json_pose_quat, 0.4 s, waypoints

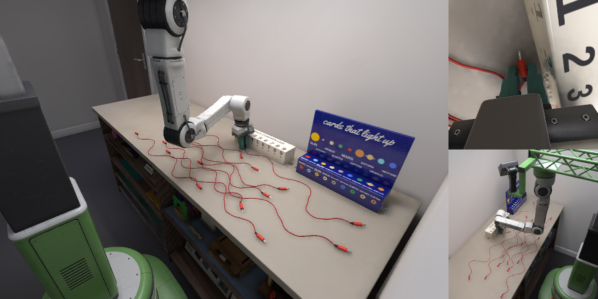R 705 29 17, 12 -2 -99, 99 -11 12, 15. Base. Camera -29 -679 576, 57 66 -50, 76 -65 0
{"arm": {"position": [0.705, 0.029, 0.017], "rotation": [0.046, 0.744, 0.666, 0.039], "gripper": 0.015}, "base": [0.000, 0.000, 0.000]}

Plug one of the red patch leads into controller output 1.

{"arm": {"position": [0.705, 0.029, 0.016], "rotation": [0.046, 0.744, 0.666, 0.040], "gripper": 0.001}}
